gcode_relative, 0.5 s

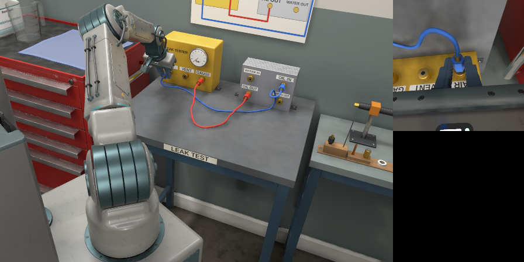R 623 522 63, 48 21 -85, -38 93 1, 19. Base. Camera -205 -432 654, 61 56 -56, 71 -71 5

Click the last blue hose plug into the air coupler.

G91 G1 X12.8 Y6.5 Z0.7 A0.4 B-0.5 C-0.2 S0.0
M100 (base) -0.2 0.0 0.0
